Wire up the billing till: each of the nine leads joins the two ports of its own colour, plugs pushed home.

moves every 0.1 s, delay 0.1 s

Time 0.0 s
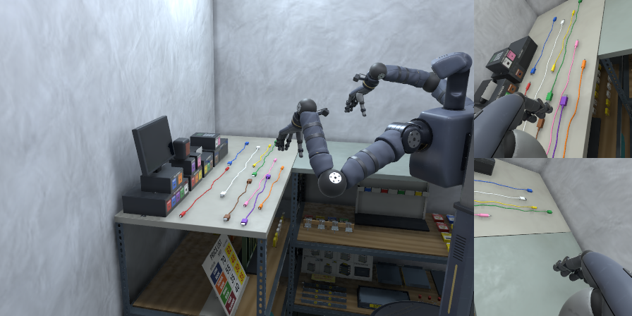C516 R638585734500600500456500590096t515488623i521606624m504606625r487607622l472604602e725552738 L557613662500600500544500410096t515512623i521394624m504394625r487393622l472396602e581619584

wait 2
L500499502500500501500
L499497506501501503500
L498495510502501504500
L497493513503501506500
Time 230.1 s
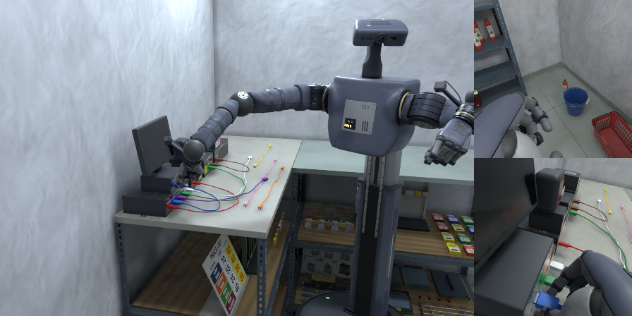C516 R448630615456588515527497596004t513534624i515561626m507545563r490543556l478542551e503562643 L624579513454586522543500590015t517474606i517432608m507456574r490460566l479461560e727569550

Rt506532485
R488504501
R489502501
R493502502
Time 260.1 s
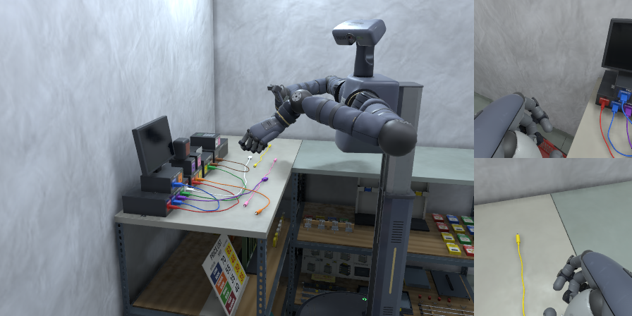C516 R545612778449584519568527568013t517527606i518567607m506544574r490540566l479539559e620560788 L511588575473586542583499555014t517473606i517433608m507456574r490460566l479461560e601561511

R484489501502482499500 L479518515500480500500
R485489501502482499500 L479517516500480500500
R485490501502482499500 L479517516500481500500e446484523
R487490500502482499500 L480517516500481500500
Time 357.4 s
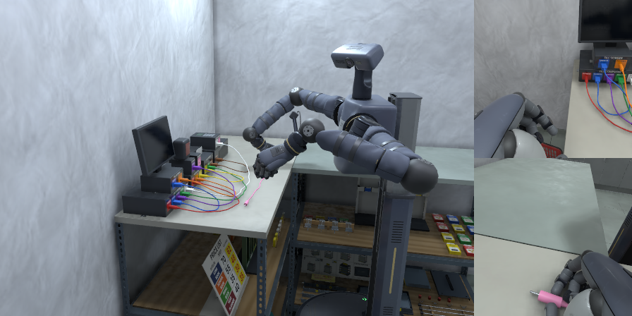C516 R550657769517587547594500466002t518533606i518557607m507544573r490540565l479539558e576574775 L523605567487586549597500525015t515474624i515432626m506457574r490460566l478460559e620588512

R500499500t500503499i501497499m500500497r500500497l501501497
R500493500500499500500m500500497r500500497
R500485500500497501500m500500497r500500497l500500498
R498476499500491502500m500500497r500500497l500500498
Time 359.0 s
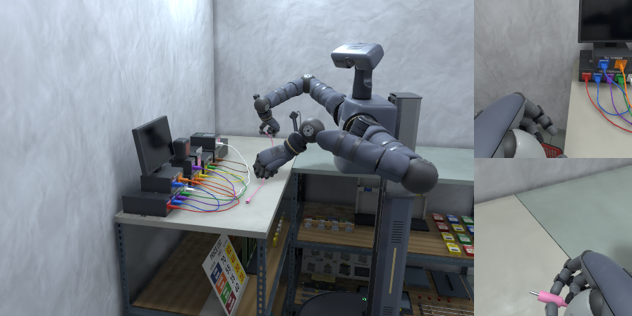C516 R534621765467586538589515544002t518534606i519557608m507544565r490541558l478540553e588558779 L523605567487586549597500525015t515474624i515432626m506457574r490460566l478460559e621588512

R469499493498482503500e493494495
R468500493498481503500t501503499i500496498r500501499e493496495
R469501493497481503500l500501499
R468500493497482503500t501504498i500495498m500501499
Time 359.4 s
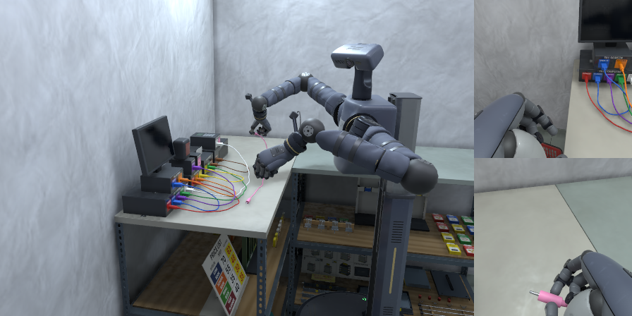C516 R518620761453586521570521569002t518534606i519557608m507544565r490542558l478541553e584556776 L523605567487586549597500525015t515474624i515432626m506457574r490460566l478460559e620588512

R468500493497482503500t501505498r500501499l500501499
R469501494497481502500t500506497i501494497m500501499r500501499l500500499
R471505495497481502500m500500499e497510502
R473512499497482502500t501507496i502493496r500501499e499514504
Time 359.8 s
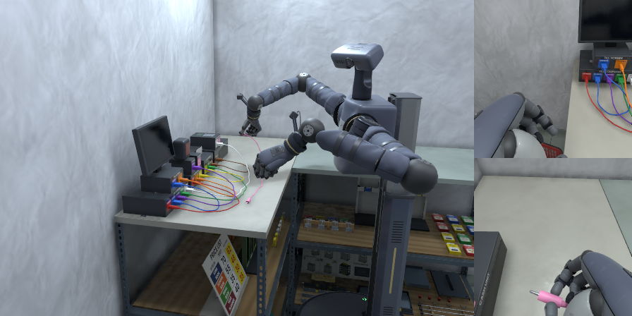C516 R505621757448585505550525583002t518534606i518557608m507545564r490542557l478542552e582556775 L523605567487586549597500525015t515474624i515432626m506457574r490460566l478460559e620588512

R476518503497483502500m500500499
R477521506497484502500t501508497i501492496
R477520507497487502500
R478513507498493501500
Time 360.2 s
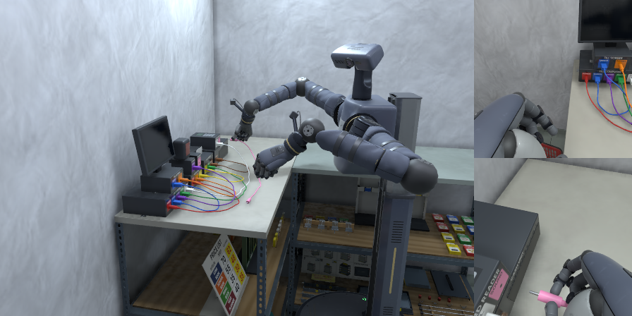C516 R493630758447583487525531592001t518534606i519556608m507545563r490543556l478541551e581563776 L523605567487586549597500525015t515474624i515432626m506457574r490460566l478460559e620588512

R481506505
R489502503t501507497i501493497r500500499
R496500501t501504498i501496498
Rm500500501r500499500
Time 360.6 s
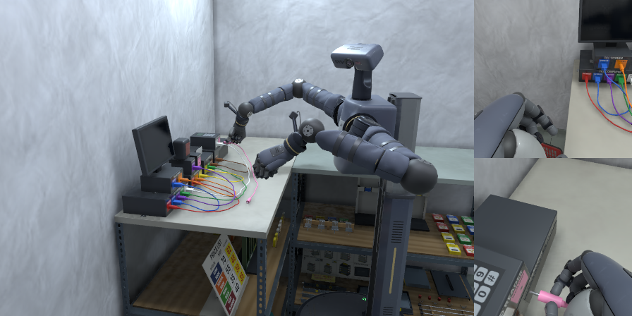C516 R487631760447583485523531592001t518534606i518556608m507545563r490543556l478541551e578564774 L523605567487586549597500525015t515474624i515432626m506457574r490460566l478460559e620588512

Rt501503499r500500501
Rm500500502l501500501
R499500500501499500500r500500501
R497499501
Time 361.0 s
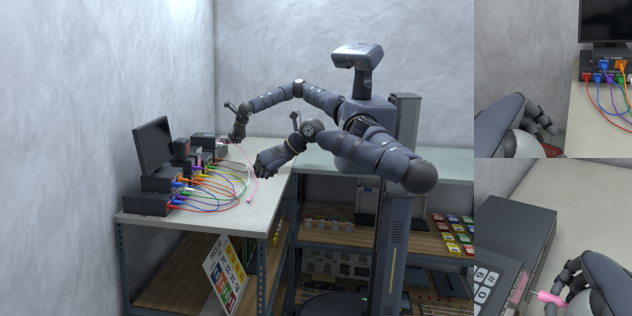C516 R487631760447583485523531592002t519534607i519557608m507545564r490543557l478541552e577564774 L523605567487586549597500525015t515474624i515432626m506457574r490460566l478460559e620588512

R496499502
R495500501
R495500501
R495500501
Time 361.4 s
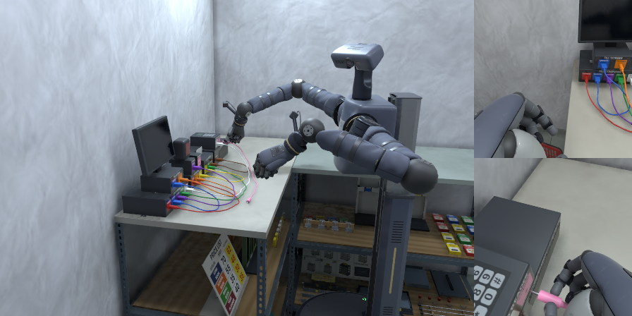C516 R485631760447583485522531592002t519534607i519557608m507545565r490543557l478541552e576564774 L523605567487586549597500525015t515474624i515432626m506457574r490460566l478460559e620588512

R495500501
R495500502
hold
Rt500505498
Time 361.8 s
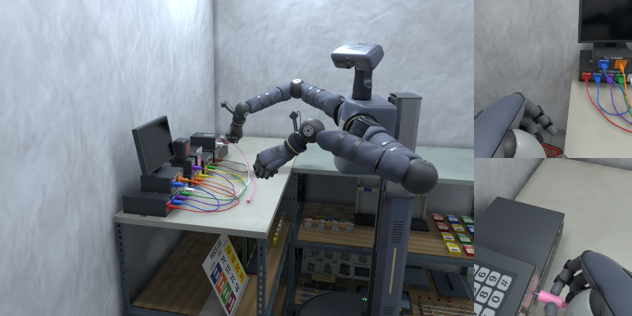C516 R483631761447583485522531593002t518534607i519557608m507545565r490543557l478541552e575564773 L523605567487586549597500525015t515474624i515432626m506457574r490460566l478460559e620588512

Ri501495498
Rt501506497i501494497m500500499r500500499l500500499
R498499500t501509496i501492496
R496499501t502515492i502487492r499500500l501500500
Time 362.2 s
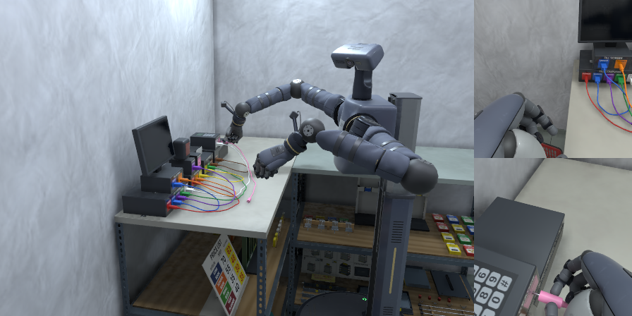C516 R483631761447583485523531592002t518534606i519556608m507545564r490542557l478541552e575564773 L523605567487586549597500525015t515474624i515432626m506457574r490460566l478460559e620588512

R493500502t503521487i504481487
R491500502l500501500
R491500501t504521487i504480486m500500499r500501499
R490500501500500501500i504480486
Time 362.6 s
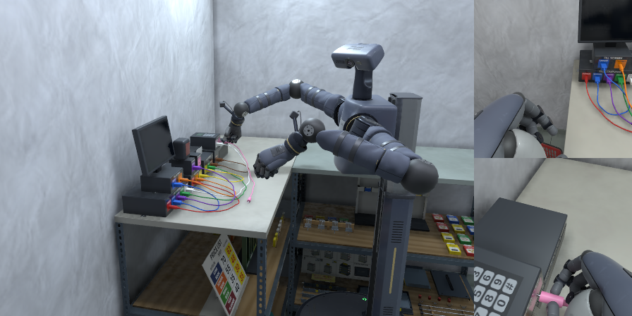C516 R482631761447584485523531592001t516535606i519557608m507545564r489542557l478542552e574564772 L523605567487586549597500525015t515474624i515432626m506457574r490460566l478460559e620588512

R489500502
R488500502 L497501501500500500500
R490500502
L498501501
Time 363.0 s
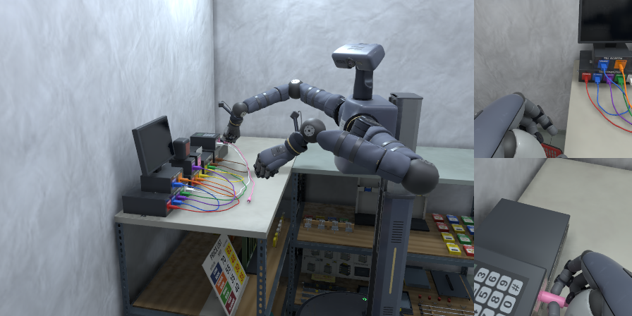C516 R480631761447583486523531592000t516535606i518557608m507545563r490543556l478542551e572564771 L524605567487586549597501525015t515474624i515432626m506457574r490460566l478460559e620588512

hold
R494500501
R497500501
R497500501
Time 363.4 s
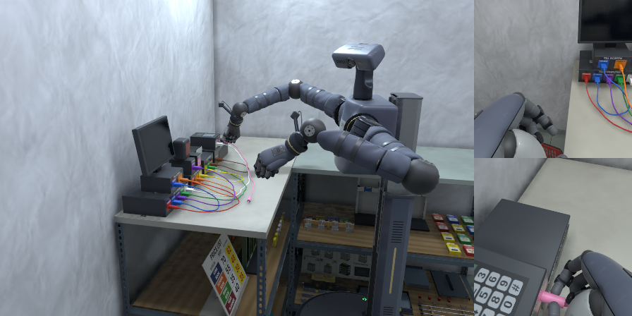C516 R480631761446583486523531592000t516535606i518557608m507545563r490543556l478542551e572564771 L523605567487586549597501525015t515474624i515432626m506457574r490460566l478460559e621588512

hold
hold
R497500500t502511495i502489494
R499500500t500500499i500499500
R503501498t500498500i500501500
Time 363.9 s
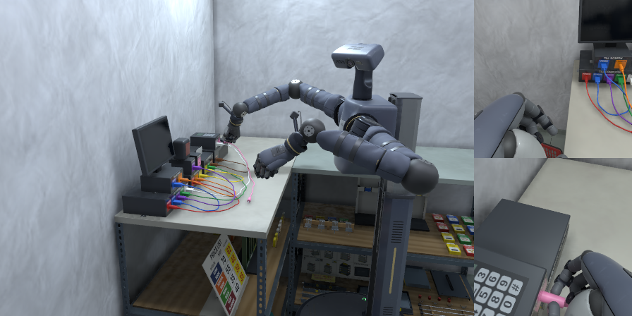C516 R480631761446583486523531592001t515535606i518557608m507545563r490543556l478542551e573564772 L523605567487586549597501525015t515474624i515432626m506457574r490460566l478460559e621588512

R508501496t500497500i500503500
R514502495500500501500t500496500i500503499e509496505
R516502495t500495500i499506499m500499503r500499502l500499501e510497506
R510500497t501496500m500499506r500497504l501497503
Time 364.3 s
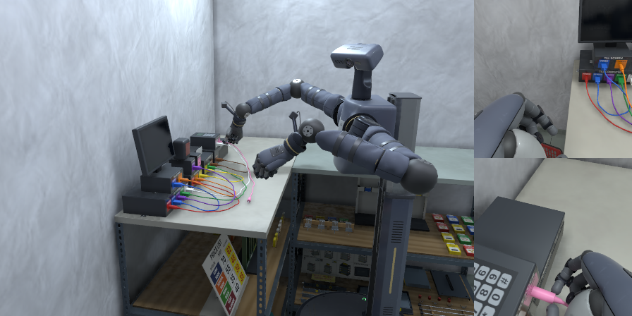C516 R484632760445582486522531592006t516531606i518560608m507545563r490543556l478542551e575563773 L523605567487586549597500525015t515474624i515432626m506457574r490460566l478460559e621588512

Rt501499500i499503500r500499503l500499503
Rm500500506r500497504l501499506
Rt501501501m500500506r500498504l501499504
R501498500t501498501i500503500l501499504
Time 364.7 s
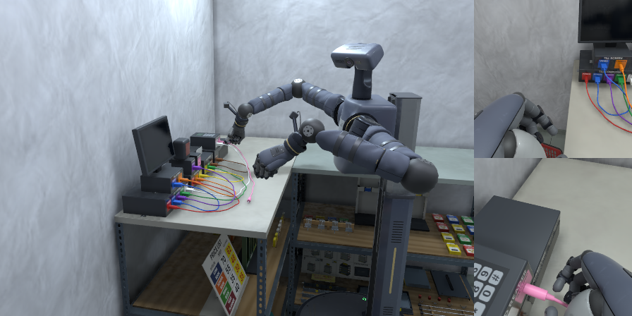C516 R486632759445582485522531592010t517529606i518564608m507544571r490540562l478540557e577563774 L523605567487586549597500525015t515474624i515432626m506457574r490460566l478460559e621588512

R505491498r500500502
R510483496500498500500i500502500r500500502
R521480489501493500500l500500501
R530481480502488499500r500501502
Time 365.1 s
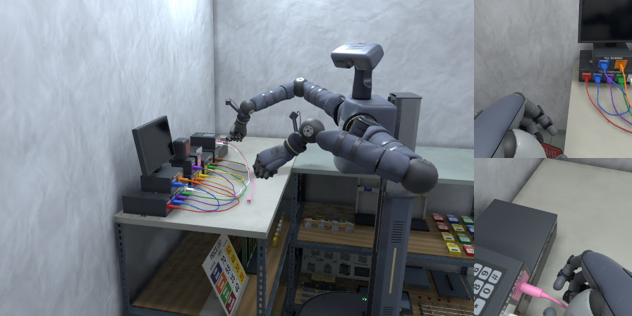C516 R491626757446583483518530594013t517527607i517567608m507544574r490539565l479539559e582562776 L523605567487586549597500525015t515474624i515432626m506457574r490460566l478460559e621588512

R531484471503485499500
R527488464503483500500
R518494458503482500500e503494499
R509498453503482499500e490490493
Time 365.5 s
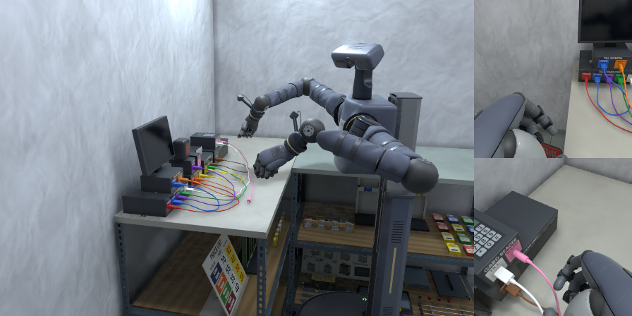C516 R502620744451584476497526596013t518527607i517567608m507544574r490540566l478539560e588561779 L523605567487586549597501525015t515474624i515432626m506457574r490460566l478460559e621588512

R505499450503483500500e483489489
R505500449503483500500
R505500450503483500500
R505500450502483501500
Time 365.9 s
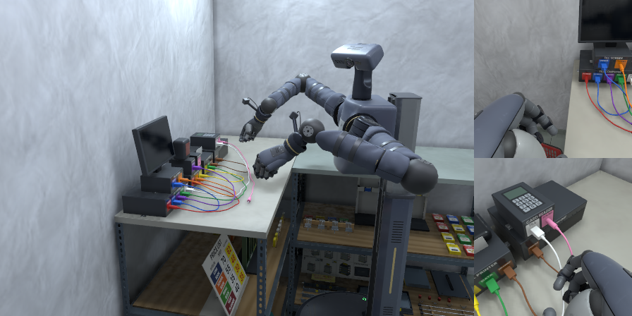C516 R505620721458585468472521594013t518527607i517567608m507544574r490540566l478539560e582557775 L523605567487586549597500525015t515474624i515432626m506457574r490460566l478460559e621588512

R505500450502483502500
R505500450503483501500e476490480
R505500450503483501500e475489476
R505499449502483502500e476491475
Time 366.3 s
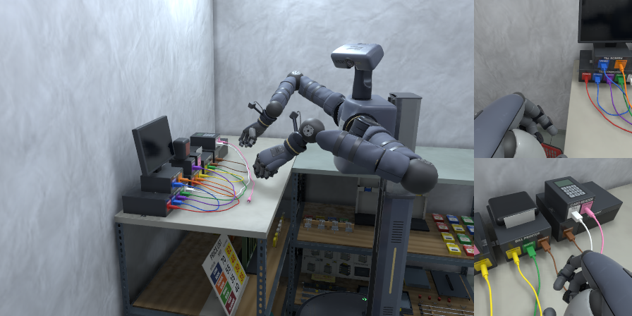C516 R508620699466586462448516584013t518527607i517567608m507544574r490540566l478539560e571553766 L523605567487586549597501525015t515474624i515432626m506457574r490460566l478460559e620588512

R505499449502483502500e476493473
R505499450502483502500e477495472
R505500450501483502500e479495472
R505500450501483503500
